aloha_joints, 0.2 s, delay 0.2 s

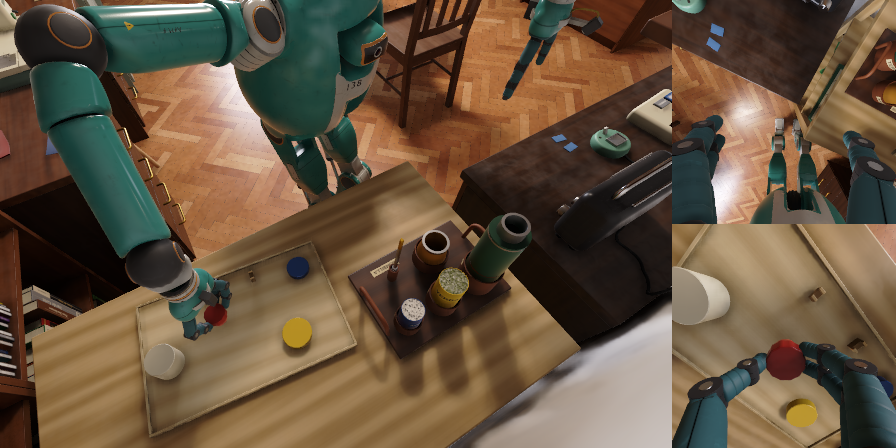R joints 51 119 -85 94 123 -48 -134, 248 -653 79, 1 1 -100, -35 94 0, 32, tips 0 -24 145, 12 24 146, -12 25 147. L joints 109 48 -68 89 -78 100 -23, 490 81 292, 0 0 -100, 0 -100 0, 126, tips 0 75 145, 12 -74 147, -12 -74 147. Torso joints 459. Base. Camera 588 -661 742, -35 41 -84, 79 61 -3
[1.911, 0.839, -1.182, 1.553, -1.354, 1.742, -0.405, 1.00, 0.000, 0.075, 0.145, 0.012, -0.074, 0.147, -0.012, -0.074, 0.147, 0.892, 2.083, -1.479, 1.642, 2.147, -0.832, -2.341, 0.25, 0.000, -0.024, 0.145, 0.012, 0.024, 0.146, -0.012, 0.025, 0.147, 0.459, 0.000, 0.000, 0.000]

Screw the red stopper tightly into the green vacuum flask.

[1.911, 0.839, -1.182, 1.553, -1.354, 1.742, -0.405, 1.00, 0.000, 0.075, 0.145, 0.012, -0.074, 0.147, -0.012, -0.074, 0.147, 0.963, 2.056, -1.262, 1.784, 1.955, -1.014, -2.190, 0.14, 0.000, -0.002, 0.136, 0.012, 0.007, 0.140, -0.012, 0.006, 0.141, 0.459, 0.000, 0.000, 0.000]
